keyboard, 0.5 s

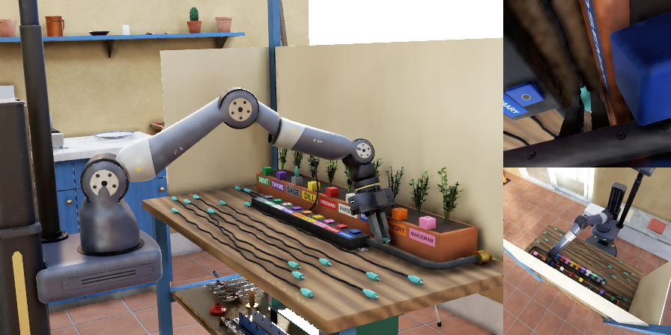R 315 482 1531, 22 92 -34, 89 -5 45, 13. Base. Camera 505, -1 19 98, 100 4 0

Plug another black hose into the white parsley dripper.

> f1 z15
